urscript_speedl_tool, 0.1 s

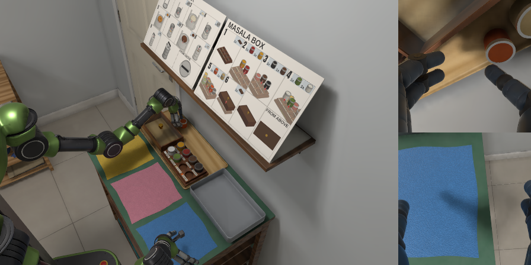R -65 1209 536, 48 82 31, 55 0 -84, 126, tips 0 -75 146, 12 74 147, -12 74 147. L -111 1247 1276, 25 97 -5, 18 1 98, 45, tips 0 32 145, 12 -30 147, -12 -31 146. Base. Camera 1343, 0 72 69, 100 0 0

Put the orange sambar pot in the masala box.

speedl(in_tool([0.000, 0.000, 0.000, 0.00, 0.00, 0.00]), a=5) # right
rq_move(0) # right
set_thumb([0.000, 0.000, 0.000]) # right
set_index([0.000, 0.000, 0.000]) # right
set_middle([0.000, 0.000, 0.000]) # right
speedl(in_tool([0.012, 0.088, 0.062, -0.02, 0.02, -0.08]), a=5) # left
rq_move(162) # left
set_thumb([0.000, 0.000, 0.000]) # left
set_index([0.000, 0.000, 0.000]) # left
set_middle([0.000, 0.000, 0.000]) # left
set_base([0.000, 0.000, 0.00])
